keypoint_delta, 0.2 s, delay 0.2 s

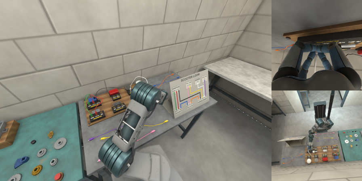R 102 648 653, -12 69 72, -80 -50 34, 12, tips 0 -13 153, 9 0 152, 0 18 156, -18 0 156. Base. Head -28 42. Camera 1555, 0 67 74, 100 0 0

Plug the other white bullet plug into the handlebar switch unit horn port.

R500515501489495502509507494t500511494i483500488m500473484r527500484 B500500500
